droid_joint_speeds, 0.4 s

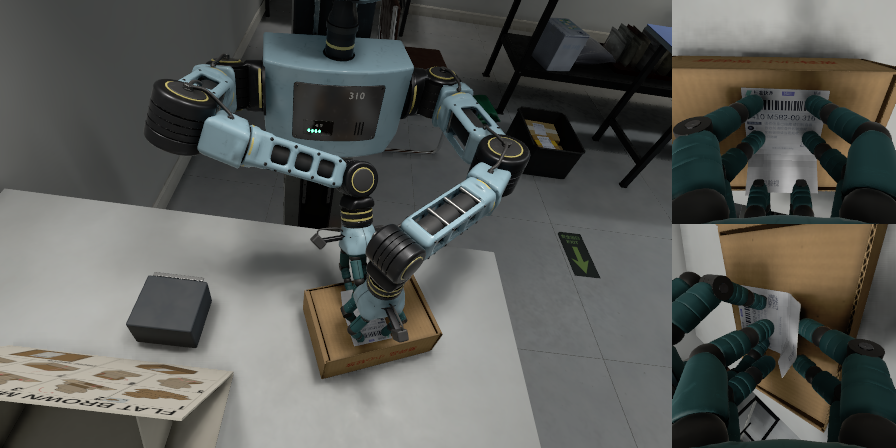R joints 112 15 -111 114 -114 68 96, 472 25 114, 57 10 -82, -80 -15 -58, 18, tips 19 -16 131, 19 19 131, -19 16 131, -19 -16 130. L joints 94 14 -94 71 -87 87 -23, 540 34 96, 3 0 -100, 18 -98 0, 34, tips 18 25 131, 19 -25 131, -19 -25 131, -19 25 131. Torso joints 601. Base. Camera 862 -144 770, -64 16 -75, 12 99 11

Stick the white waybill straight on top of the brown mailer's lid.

[0.08, 0.07, 0.07, 0.10, 0.09, 0.06, -0.01, 0.89, 0.000, 0.000, 0.000, 0.000, -0.006, -0.002, 0.000, 0.000, 0.000, 0.000, 0.000, 0.003, 0.00, -0.01, 0.00, -0.02, 0.00, 0.00, -0.01, 0.66, 0.002, 0.003, 0.000, 0.000, 0.000, 0.000, 0.000, 0.000, 0.000, 0.000, 0.000, 0.000, 0.000, 0.000, 0.000, 0.000]
